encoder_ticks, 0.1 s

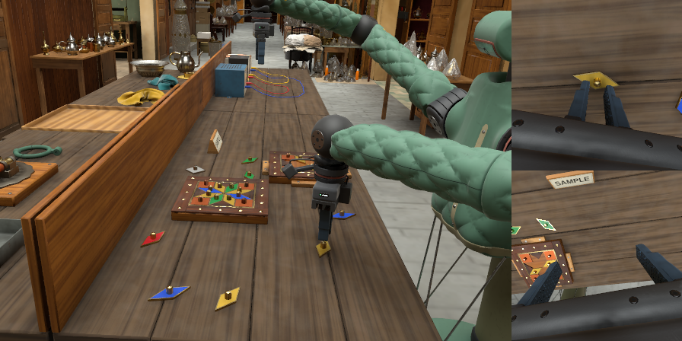R joints 145 61 -124 99 -64 102 -147, 686 -469 1131, 0 0 -100, 0 -100 0, 110. L joints 114 65 -109 128 -80 87 -141, 595 296 864, 0 0 -100, -38 -92 0, 22. Torso joints 451. Base. Camera 812 1147 1318, -7 -93 -35, -100 7 3
3702,2745,632,3173,1322,3206,371,110,3350,2783,813,3502,1138,3032,441,22,451,0,0,2048

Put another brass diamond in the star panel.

3702,2745,632,3173,1322,3206,371,110,3341,2783,810,3505,1129,3026,444,22,451,0,0,2048
